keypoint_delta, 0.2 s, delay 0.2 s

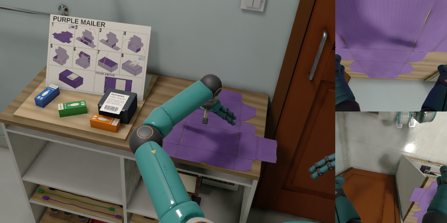R 551 841 728, 0 100 0, -100 0 0, 126, tips 0 -101 126, 12 101 130, -12 101 130. L 176 922 1072, 6 91 41, -98 -3 21, 126, tips 0 102 126, 12 -102 129, -12 -102 129. Base. Camera 995, 2 64 76, 100 -4 0

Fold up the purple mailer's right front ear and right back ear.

R500500500t500499499i500501499m500501499 L456488497497519455496512452t500501499i500500500m500500500 B500500500
